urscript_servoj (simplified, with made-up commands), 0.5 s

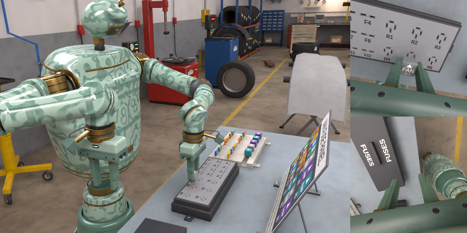R joints 111 84 -97 124 -124 117 -92, 355 -383 222, -1 0 -100, -100 -7 1, 40. L joints 81 3 -86 82 111 -110 -66, 444 -52 96, -1 -1 -100, 0 -100 1, 27. Torso joints 358. Base. Camera 819 -911 618, -43 84 -32, 90 45 -3
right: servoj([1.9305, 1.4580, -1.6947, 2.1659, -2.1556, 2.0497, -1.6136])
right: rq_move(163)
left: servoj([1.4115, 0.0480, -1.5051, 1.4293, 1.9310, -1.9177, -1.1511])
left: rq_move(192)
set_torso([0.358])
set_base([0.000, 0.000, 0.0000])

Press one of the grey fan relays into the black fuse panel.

left: servoj([1.3786, 0.0202, -1.5148, 1.3774, 1.8691, -1.8921, -1.1848])
left: rq_move(253)
set_base([0.000, 0.000, 0.0001])
